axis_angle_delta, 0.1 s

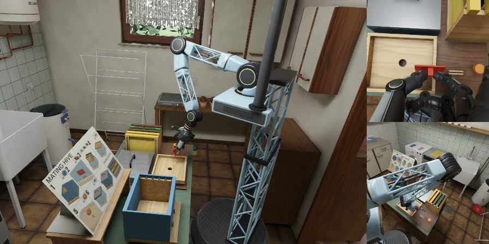R 423 184 138, 32 19 -93, 50 -87 0, 9, tips 0 -11 175, 30 126 155, 0 21 176, -30 -25 119. Camera -323 1296 1012, 48 -76 -45, -83 -56 6

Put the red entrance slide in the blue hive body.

position: -2.9 4.9 0.1; rotation: -0.55 0.84 0.00 6.7; gripper: 0.0; thumb: 0.0 0.9 -0.4; index: 0.0 0.0 0.0; middle: 0.0 -1.0 -0.3; ring: 0.0 0.0 0.0
